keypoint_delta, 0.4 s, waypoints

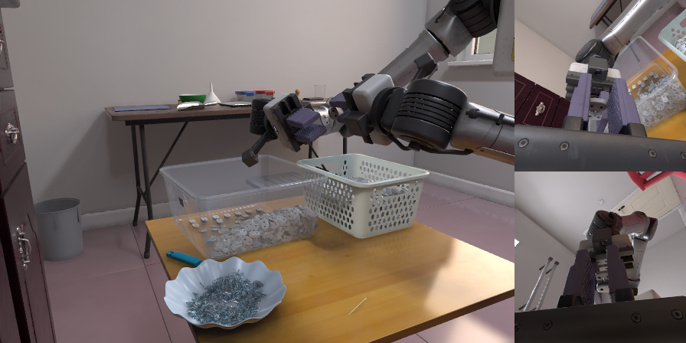R 91 85 648, 41 0 -91, 45 87 21, 17. L 149 53 651, -41 0 91, 46 86 21, 21. Camera 350, 0 24 97, 100 2 0

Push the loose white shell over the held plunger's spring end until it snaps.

R500500500504507502496492498 L495504498496492498505508502
